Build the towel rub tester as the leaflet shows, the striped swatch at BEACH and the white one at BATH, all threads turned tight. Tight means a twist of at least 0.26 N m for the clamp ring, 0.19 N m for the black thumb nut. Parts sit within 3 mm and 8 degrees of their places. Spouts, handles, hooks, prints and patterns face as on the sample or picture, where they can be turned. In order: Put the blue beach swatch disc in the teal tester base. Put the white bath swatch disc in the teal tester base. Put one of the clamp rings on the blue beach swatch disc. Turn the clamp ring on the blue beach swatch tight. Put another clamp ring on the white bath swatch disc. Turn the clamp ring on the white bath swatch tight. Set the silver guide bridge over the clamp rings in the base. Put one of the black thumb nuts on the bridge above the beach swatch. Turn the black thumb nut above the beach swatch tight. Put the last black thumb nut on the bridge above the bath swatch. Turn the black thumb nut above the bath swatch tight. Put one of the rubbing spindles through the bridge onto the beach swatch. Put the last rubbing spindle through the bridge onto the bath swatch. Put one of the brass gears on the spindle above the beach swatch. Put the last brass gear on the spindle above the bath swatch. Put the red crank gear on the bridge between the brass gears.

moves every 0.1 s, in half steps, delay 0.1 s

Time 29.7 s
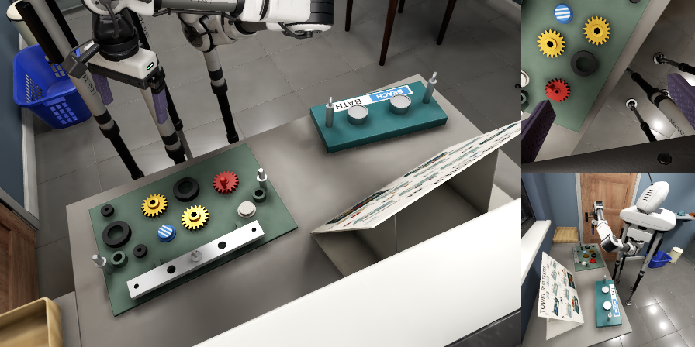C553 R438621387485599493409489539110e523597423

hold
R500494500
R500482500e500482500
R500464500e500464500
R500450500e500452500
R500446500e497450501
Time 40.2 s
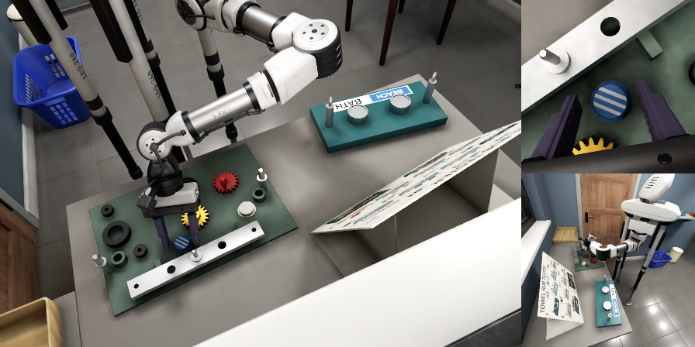C553 R448681347504586448400500494055e526615414

hold
hold
R500500500500500500491
hold
R500500500500500500491
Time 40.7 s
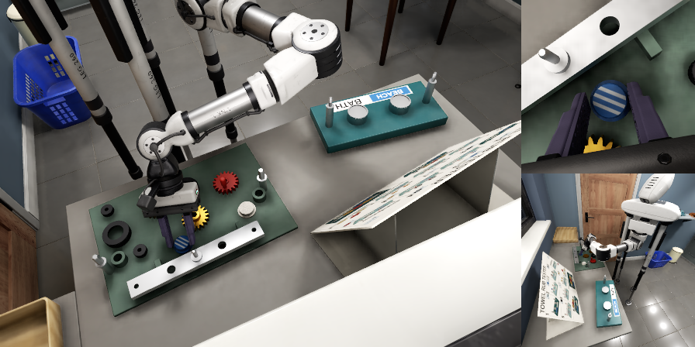C553 R448681347504586448400500494038e526615414

hold
R500500500500500500491
hold
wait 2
R500478500
R500454500
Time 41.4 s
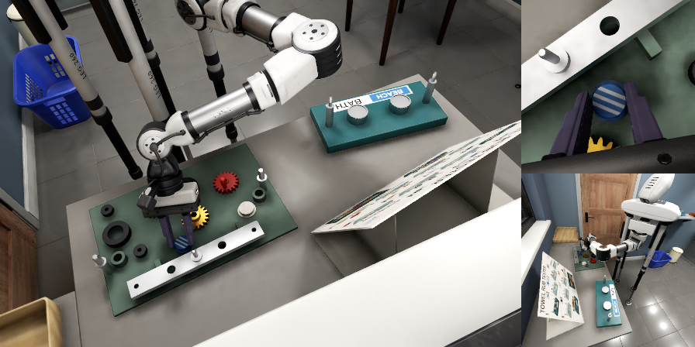C553 R448681347504586448400500494032e526615414

R505424503500498500500
R514410507500496500500
R541416521500492500500
R571438539502488501500
R596466554501484503500
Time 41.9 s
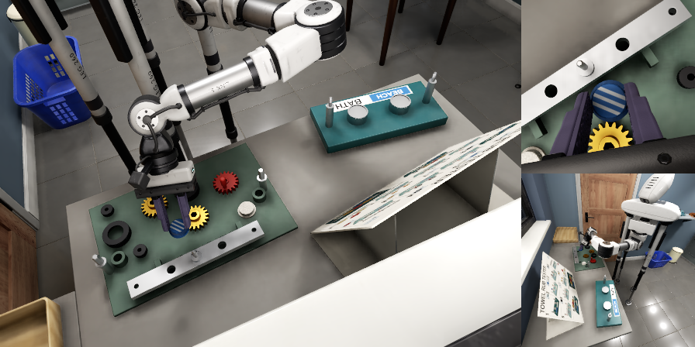C553 R452663349505586448400501491032e529606419

R611484561500482500500
R617494566500480500500
R618496569501480498500
R617496570500480500500
R615494569500480500500
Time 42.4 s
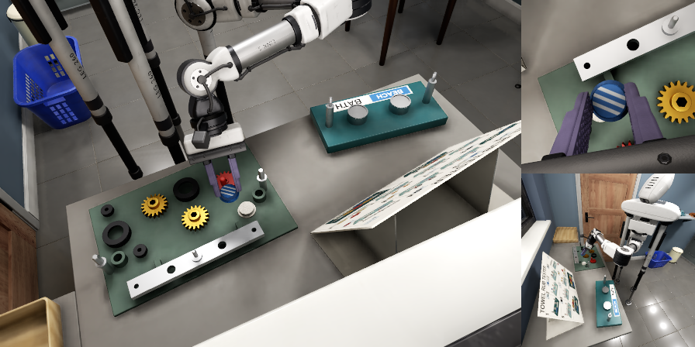C553 R479658365513585450403500475032e545604446

R614494571502480501500
R613496572503480499500
R612496577501480498500
R612494577500480500500
R610494580500482500500
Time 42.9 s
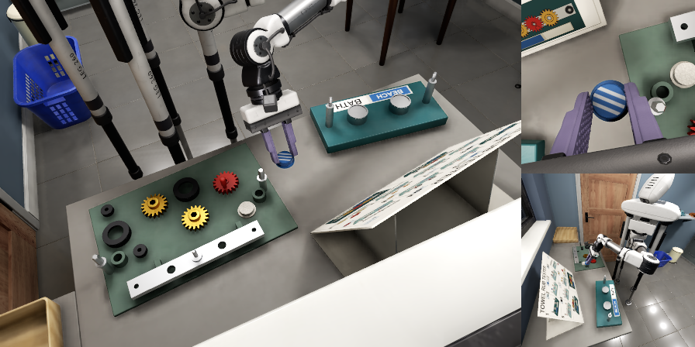C553 R509657384521586453409500458032e551605483

R607496581500482500500
R605496584500482500500
R604496586500482500500
R602494589501482498500
R601496589501482498500
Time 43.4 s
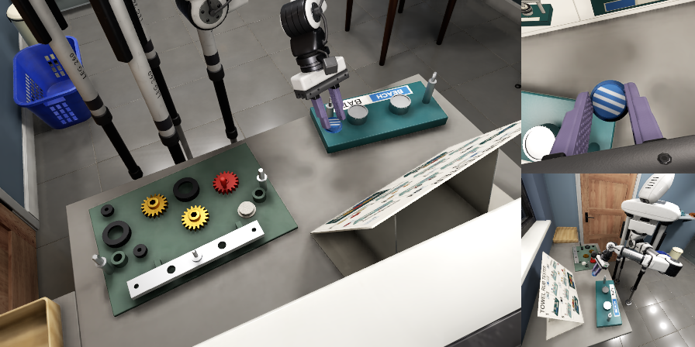C553 R537655405528586457417499444032e543610517

R602498589500482500500
R600504588500484500500
R593516580502484501500
R581530570502484501500
R559532548501488498500
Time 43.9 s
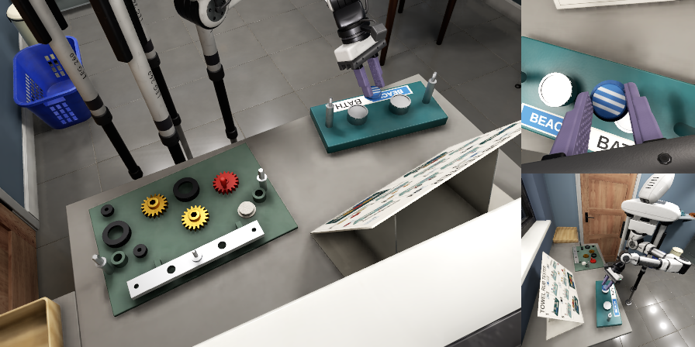C553 R562656427535586462426499432032e529615538

R538528529501492498500
R518516512
hold
R500500500
hold
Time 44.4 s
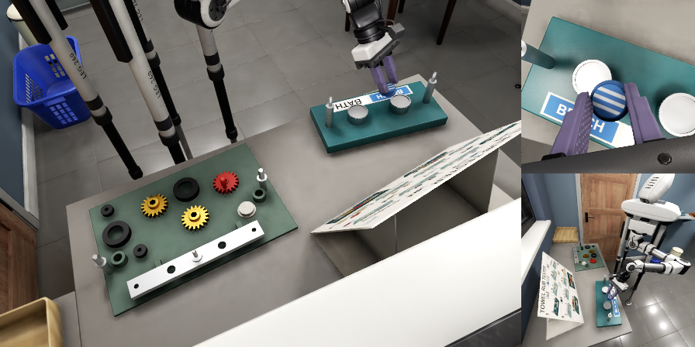C553 R571661434537586465431500428032e526618541

R503500499
R517506497
R531514494
R542522492
R542526492
R526524494
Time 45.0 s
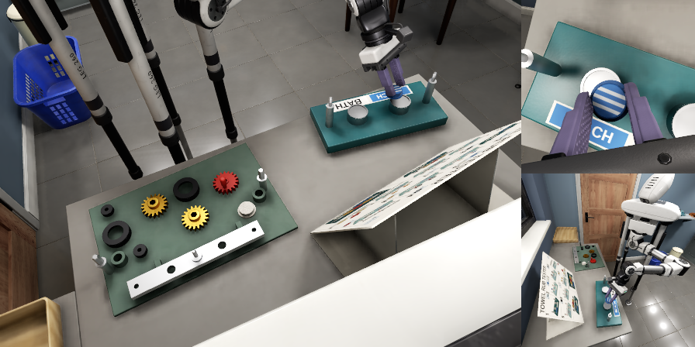C553 R577664433537586465431500428032e528619539

R510522500
R502518501
R500514500
hold
hold
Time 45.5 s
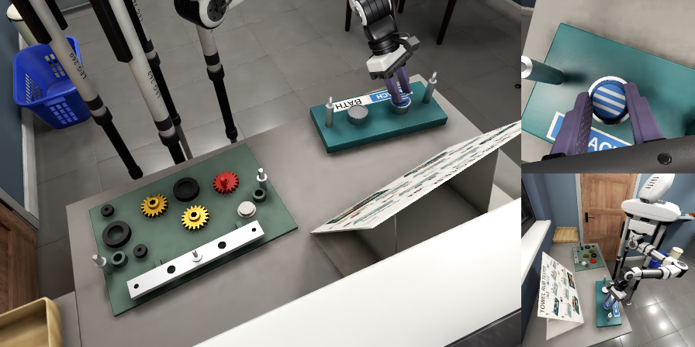C553 R581669433537586464431500428032e529622538

hold
hold
R500502500500500500516
hold
hold
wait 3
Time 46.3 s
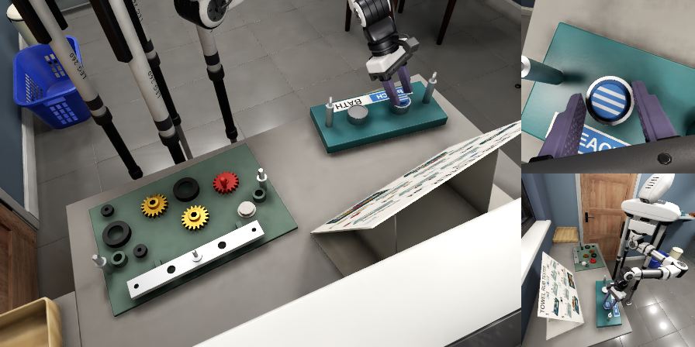C553 R581670433538586465431500428048e529623538

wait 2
R497480498500500500506
R490460493500502500500
R470456480502508501500
R446466463501516503500
R420478443502522504500
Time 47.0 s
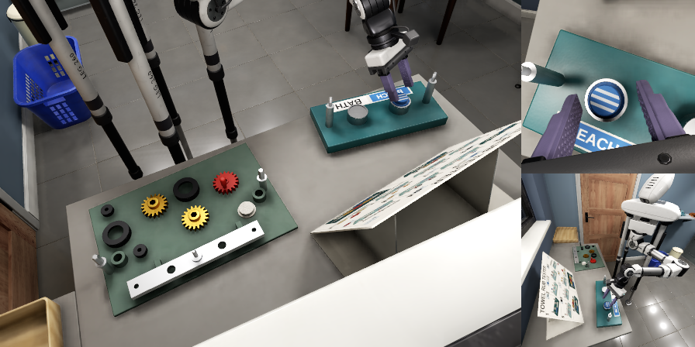C553 R578664431537586464429500429054e530619537

R404488432505526503500
R392492424505530503500
R388492423505532503500
R387492425505532503500
R387492425505530503500
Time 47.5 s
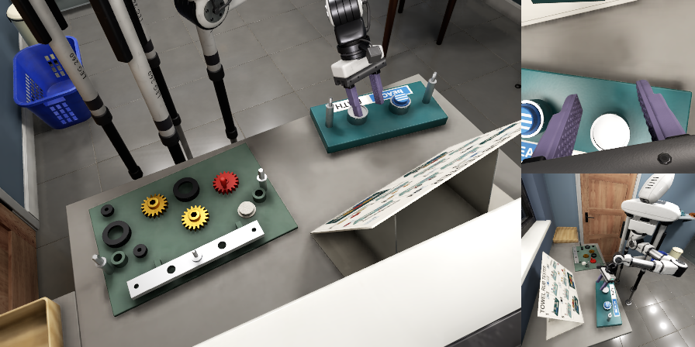C553 R553660414525588460415501448054e537614527

R389494424505530503500
R389492424505530503500
R388492426505528503500
R388492426503528502500
R389492424503528502500
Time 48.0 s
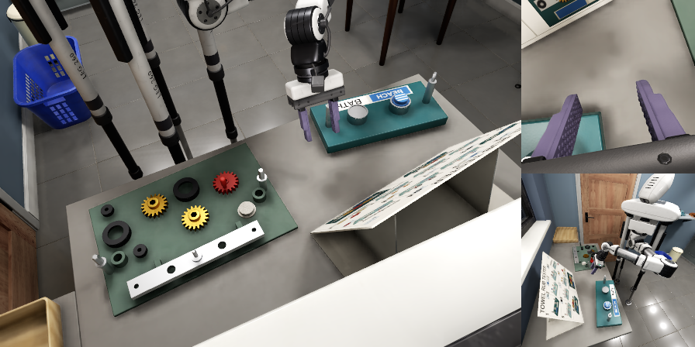C553 R524658395512591460404500473054e548609503

R389494424504528501500
R388502426504526501500
R390514430504526501500
R406534438504522501500
R423550450503518499500
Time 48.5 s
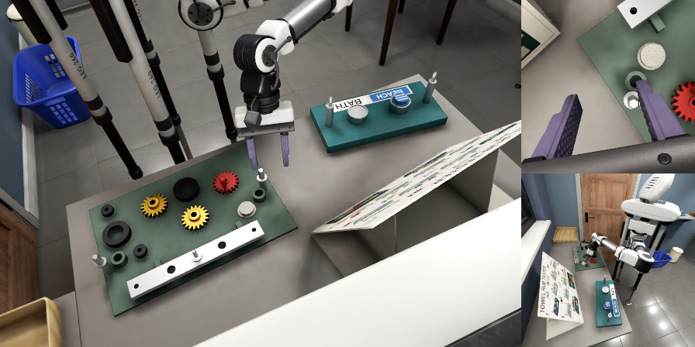C553 R495658376502592462400500497054e550604468

R448550467502514501500
R469538479
R487522491500504500500
hold
hold
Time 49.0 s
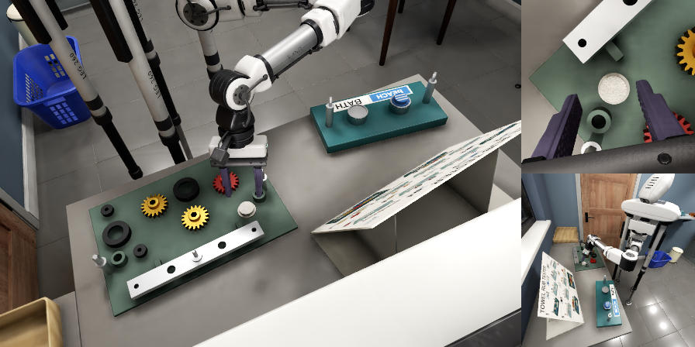C553 R483668368498593464400500507054e548608452

hold
hold
R499514497
R499528494
R497544493
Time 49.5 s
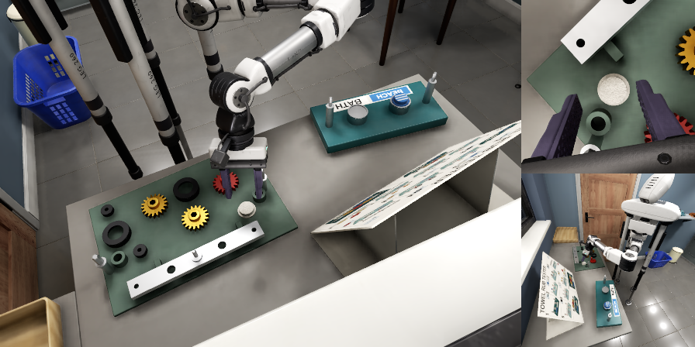C553 R483670367498593464400500508054e548609452

R497552493
R496546495
R498534499
R500518500
hold
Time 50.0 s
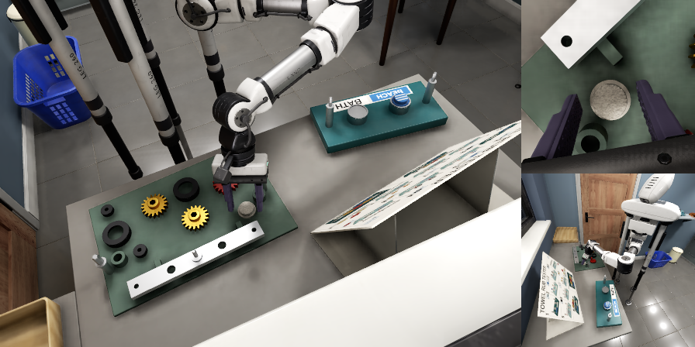C553 R482681366497593464400500507054e548614449

hold
R500498500500500500491
hold
R500500500
R500500500500500500491
hold
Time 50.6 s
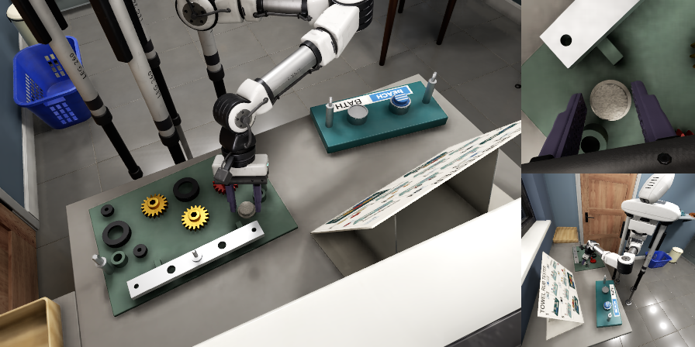C553 R482681366497593464400500507045e548615449

R500500500500500500491
hold
R500500500500500500491
hold
hold
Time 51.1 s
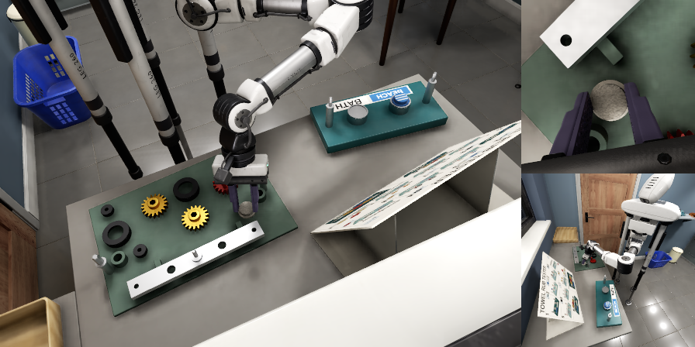C553 R482681366497593464400500507032e548615449

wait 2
R500482500
R500458500
R503428502500498500500
R509408508500494500500
R530408528500484500500
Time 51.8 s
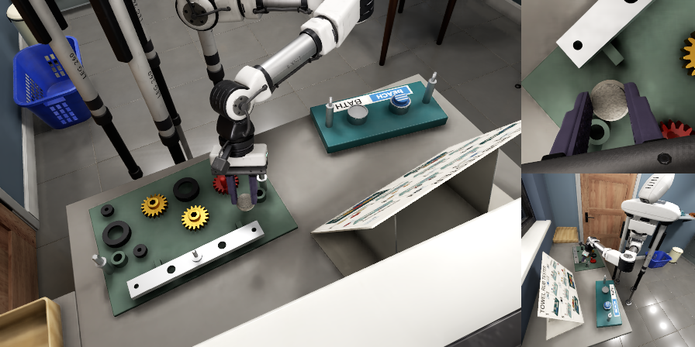C553 R483670366498593464400500506032e547611450

R552420548500472500500
R575440568499460502500
R587458579500454500500
R592468585502452501500
R594470586502452501500
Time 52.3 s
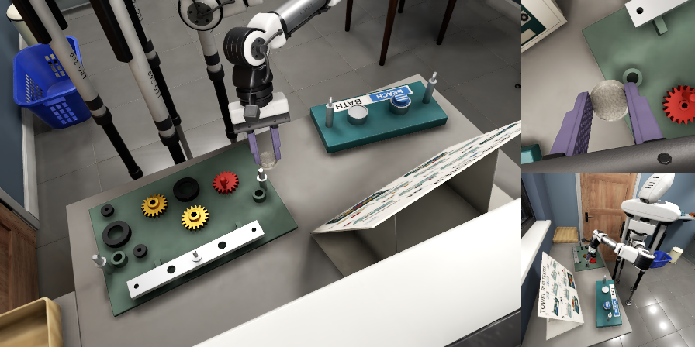C553 R499654382509593464403500476032e550600470

R594470586500452500500
R594470586500454500500
R593470588500456500500
R593472588503456499500e470496603
R593474588503456499500e467502594
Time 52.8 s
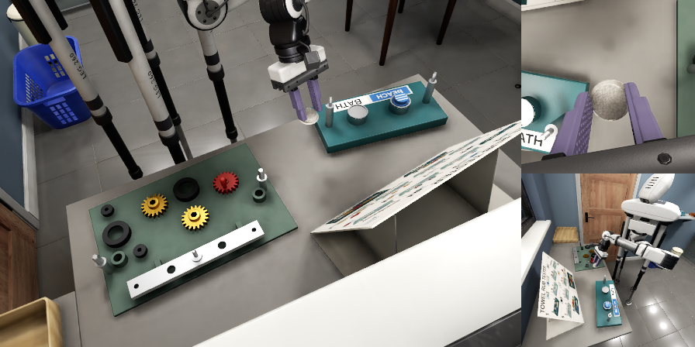C553 R523646404522593471421499439032e546597501

R591484587500456500500
R584514582500462500500
R574546572501468498500
R558572554501476498500
R538582536501484498500
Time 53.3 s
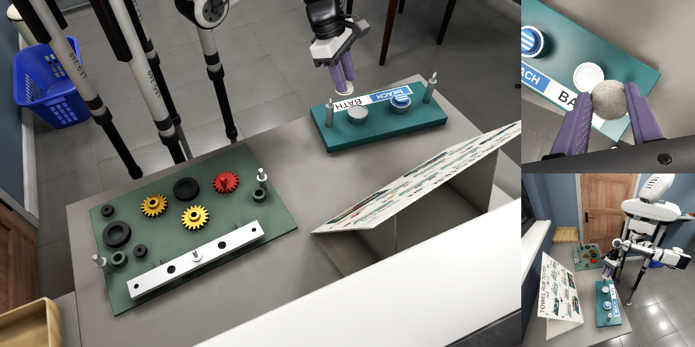C553 R545649425531593480446500416032e537600524

R523568523
R513546513500496500500
R505524506
hold
hold
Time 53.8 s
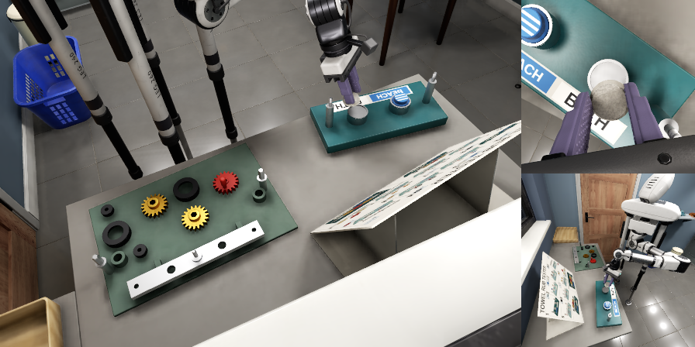C553 R549662429532593482451500413032e535608529

R500498500
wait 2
R511510495
R521518490
R522526489
R516526491
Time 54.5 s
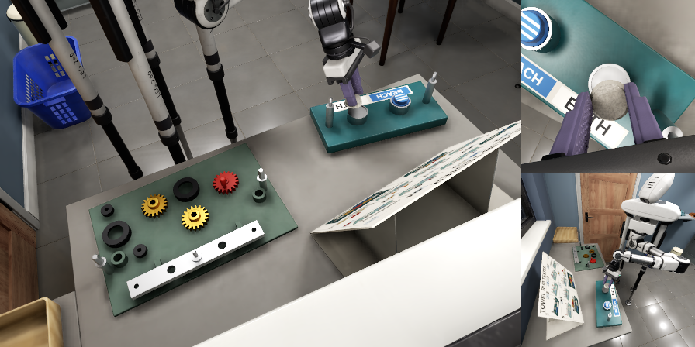C553 R551664428531593482451500413032e536609528

R509522497
R504516498
R500514500
R500510500
R500506500
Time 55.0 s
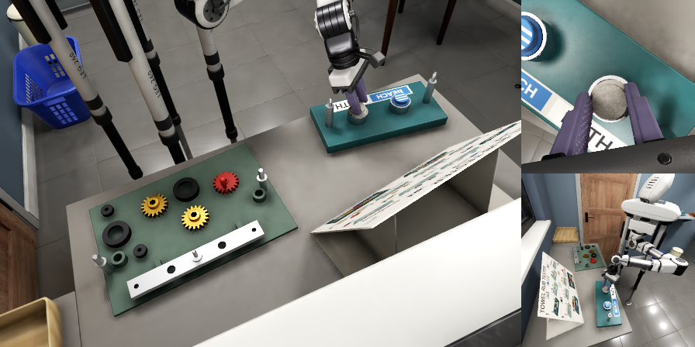C553 R554669427532593482451499413032e537611527

hold
hold
R500502500500500500516
hold
hold
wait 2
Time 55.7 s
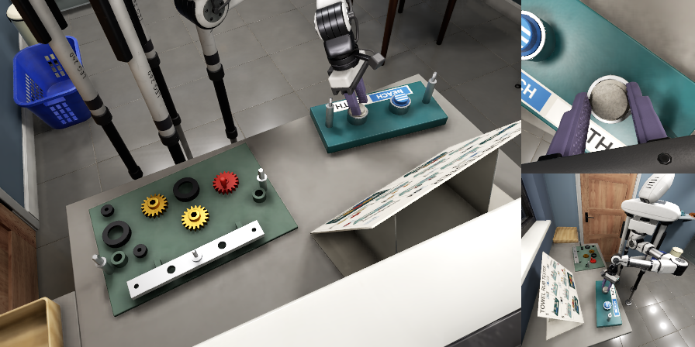C553 R554670427532593482451500413043e537612527

hold
hold
hold
R500480500500500500526
R498456499
R497424498
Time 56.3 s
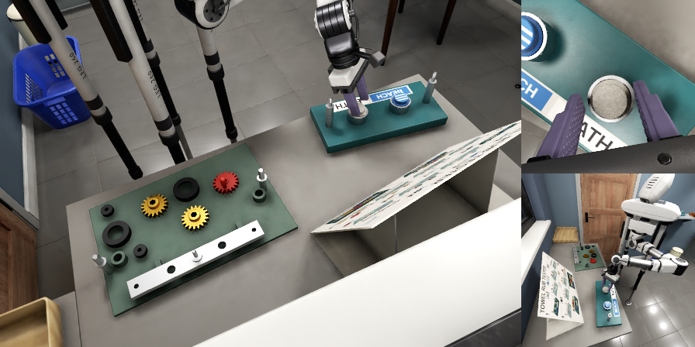C553 R554667427532593482451500413048e537611527

R489404495501500503500
R469404486498500506500
R442422475496500509500
R411458461498502513500
R390490451499502516500
